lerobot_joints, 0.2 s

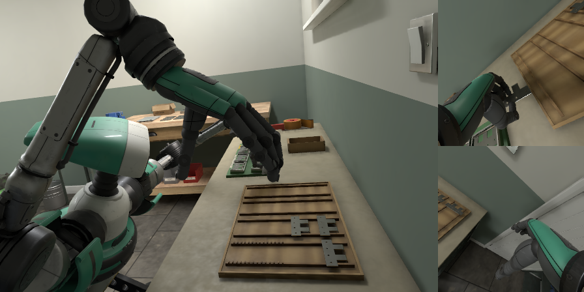R joints 162 49 -82 65 -90 108 -164, 554 -350 1174, -1 0 -100, 100 0 -1, 96, tips 15 -12 123, 21 106 124, 4 106 125, -13 107 122, -28 104 102. L joints 113 86 -63 108 85 -80 20, 557 401 907, 1 1 -100, -100 3 -1, 9, tips 18 -30 106, 18 -63 108, 7 -45 64, -10 -42 58, -22 -41 52. Torso joints 62. Base. Camera 628 -729 1304, -20 95 -25, 98 17 -13
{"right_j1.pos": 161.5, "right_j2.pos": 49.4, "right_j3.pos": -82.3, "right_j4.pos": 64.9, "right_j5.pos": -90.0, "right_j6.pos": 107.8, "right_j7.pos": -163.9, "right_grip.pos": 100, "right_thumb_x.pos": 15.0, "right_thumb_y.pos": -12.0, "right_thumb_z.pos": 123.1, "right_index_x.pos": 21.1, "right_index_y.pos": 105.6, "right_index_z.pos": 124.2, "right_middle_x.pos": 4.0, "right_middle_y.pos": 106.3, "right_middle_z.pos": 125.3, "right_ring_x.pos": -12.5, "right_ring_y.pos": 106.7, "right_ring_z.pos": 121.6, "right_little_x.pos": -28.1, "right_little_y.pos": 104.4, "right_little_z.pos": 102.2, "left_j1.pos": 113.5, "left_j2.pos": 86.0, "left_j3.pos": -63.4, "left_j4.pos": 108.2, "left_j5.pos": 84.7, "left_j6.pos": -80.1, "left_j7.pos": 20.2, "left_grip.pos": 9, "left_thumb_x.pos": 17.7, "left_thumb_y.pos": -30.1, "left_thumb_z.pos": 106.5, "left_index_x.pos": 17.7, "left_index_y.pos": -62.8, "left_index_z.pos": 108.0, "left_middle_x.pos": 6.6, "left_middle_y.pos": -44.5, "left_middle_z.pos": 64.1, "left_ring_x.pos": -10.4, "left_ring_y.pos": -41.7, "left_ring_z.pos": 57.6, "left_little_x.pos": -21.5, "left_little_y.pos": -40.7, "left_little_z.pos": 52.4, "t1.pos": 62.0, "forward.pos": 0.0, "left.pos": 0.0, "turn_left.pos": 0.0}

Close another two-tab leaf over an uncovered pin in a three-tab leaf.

{"right_j1.pos": 161.5, "right_j2.pos": 49.4, "right_j3.pos": -82.3, "right_j4.pos": 64.9, "right_j5.pos": -90.0, "right_j6.pos": 107.8, "right_j7.pos": -163.9, "right_grip.pos": 100, "right_thumb_x.pos": 14.9, "right_thumb_y.pos": -12.0, "right_thumb_z.pos": 123.1, "right_index_x.pos": 21.1, "right_index_y.pos": 105.6, "right_index_z.pos": 124.3, "right_middle_x.pos": 3.9, "right_middle_y.pos": 106.3, "right_middle_z.pos": 125.3, "right_ring_x.pos": -12.6, "right_ring_y.pos": 106.7, "right_ring_z.pos": 121.6, "right_little_x.pos": -28.2, "right_little_y.pos": 104.3, "right_little_z.pos": 102.2, "left_j1.pos": 112.1, "left_j2.pos": 90.2, "left_j3.pos": -62.4, "left_j4.pos": 103.1, "left_j5.pos": 87.9, "left_j6.pos": -78.7, "left_j7.pos": 11.3, "left_grip.pos": 0, "left_thumb_x.pos": 17.4, "left_thumb_y.pos": -32.0, "left_thumb_z.pos": 105.0, "left_index_x.pos": 18.2, "left_index_y.pos": -57.9, "left_index_z.pos": 106.0, "left_middle_x.pos": 6.6, "left_middle_y.pos": -44.6, "left_middle_z.pos": 64.1, "left_ring_x.pos": -10.6, "left_ring_y.pos": -41.9, "left_ring_z.pos": 57.3, "left_little_x.pos": -21.1, "left_little_y.pos": -40.7, "left_little_z.pos": 52.3, "t1.pos": 62.0, "forward.pos": 0.0, "left.pos": 0.0, "turn_left.pos": 0.0}
